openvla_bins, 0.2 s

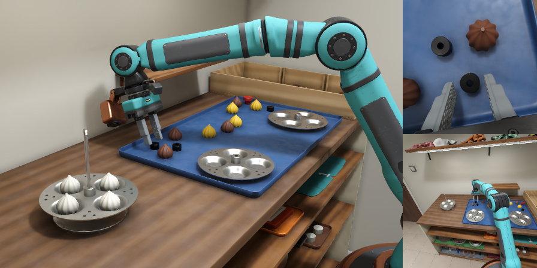R -135 12 1251, 28 95 16, -53 29 -80, 38. Camera 492, 3 -93 -35

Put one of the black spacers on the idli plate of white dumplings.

128 133 130 128 128 127 78
